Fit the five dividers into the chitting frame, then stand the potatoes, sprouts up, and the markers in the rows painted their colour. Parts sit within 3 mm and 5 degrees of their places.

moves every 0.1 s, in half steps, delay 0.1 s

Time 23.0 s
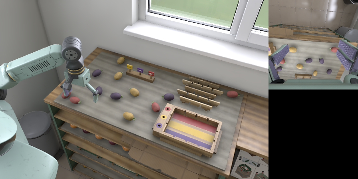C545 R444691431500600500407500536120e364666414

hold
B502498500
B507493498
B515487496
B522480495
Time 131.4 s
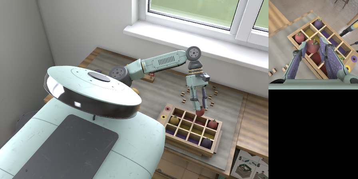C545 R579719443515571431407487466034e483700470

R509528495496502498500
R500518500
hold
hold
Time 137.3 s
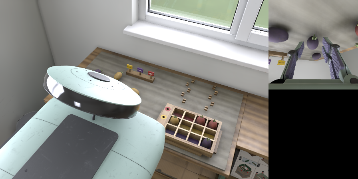C545 R450739487497581559400500495050e394717388

R499522506
R499510502
hold
R500500500
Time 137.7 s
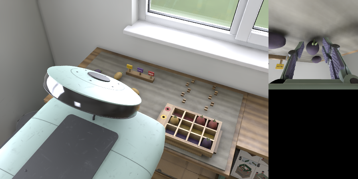C545 R450743488497581559400500495050e394720388

hold
R500500500500500500476
hold
hold
hold
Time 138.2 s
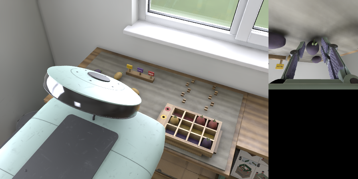C545 R450743488497581559400500495040e394720388

hold
hold
hold
hold
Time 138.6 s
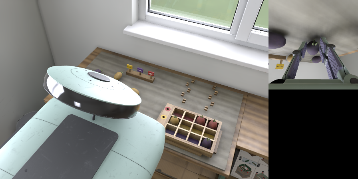C545 R450743488497581559400500495035e394720388

R500498500
R500478500
R503456499498500499500
R512446492494498499500
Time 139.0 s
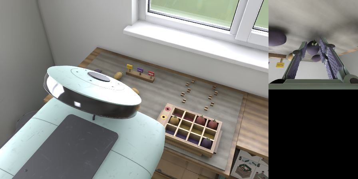C545 R450740488497581559400500495034e394718388

R526448486491498500500
R548460472482498501500
R567474460474496499500
R582484452469494501500
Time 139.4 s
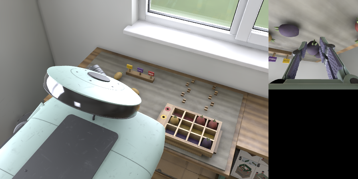C545 R458730483496587550400499493034e395707395

R590490447465494499500
R594492444463492499500
R594492444463492499500
R594490444463492499500
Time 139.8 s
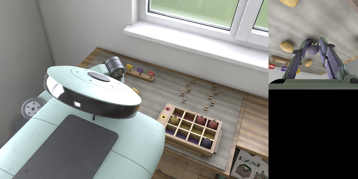C545 R478727471493596526401496488034e402691412

R593490441462492496500
R592492443462492496500
R595492442462492496500
R594492444462492496500
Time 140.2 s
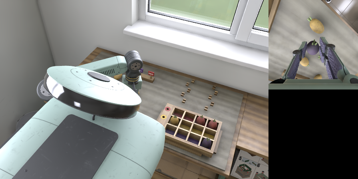C545 R498725459494600499402494483034e415681429

R594490444463492494500e566480561
R594490444465492495500e565484554
R594490444465490495500e565494554
R596490445464490492500e566524563
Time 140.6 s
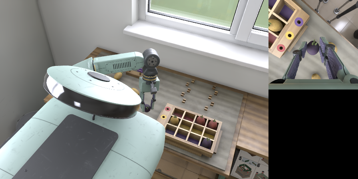C545 R518723446497596472402491480034e430676443

R596490445464490492500e566546568
R597490443462490491500
R597490443462488491500
R597490443464488492500
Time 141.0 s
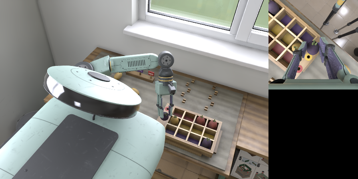C545 R539720434504585448404490475034e445682456

R594490444464488492500e561528535
R593490446465488490500e561530530
R590492449467488491500e557540529
R575508457473490492500e546544524
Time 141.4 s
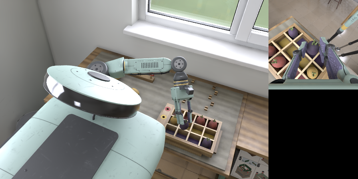C545 R559718422513569428405487471034e460688464

R555526470479492493500e532544517
R529534485488494497500e511534509
R509532495e500522504
R502520501e499510502
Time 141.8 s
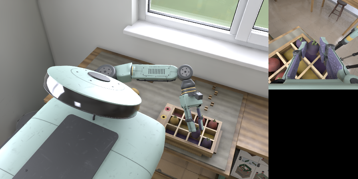C545 R569723416518559421406486468034e468696468

Re497504501
hold
hold
R497516501499502497500
